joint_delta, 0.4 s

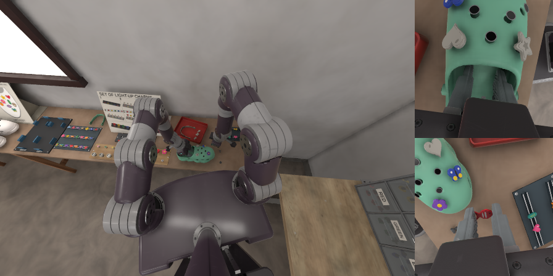R joints -5 25 47 108 -8 -17 -46, 381 -149 139, 27 7 -96, 83 -52 20, 24. L joints -15 69 9 100 -97 -25 4, 376 7 51, -13 -40 -91, -95 30 0, 30. Torso joints 822. Base. Head -13 61. Camera 6 -15 900, 47 -11 -87, -23 -97 0

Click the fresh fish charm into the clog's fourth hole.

R455496495547326428568476 L500501500500500500500500 B500500500
